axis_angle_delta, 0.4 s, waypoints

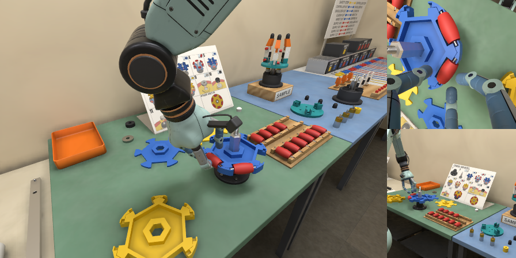R 405 95 101, -5 -42 -91, 14 90 -42, 33, tips 0 -41 147, 13 8 147, -14 8 148. Base. Camera 183 350 376, 62 -60 -51, -71 -71 -2

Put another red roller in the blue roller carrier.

position: 3.6 -6.1 2.9; rotation: 0.99 -0.13 0.01 5.4; gripper: 3.2; thumb: 0.0 0.2 0.0; index: 0.1 0.0 0.0; middle: -0.1 0.0 0.0
base: 0.0 0.0 0.0
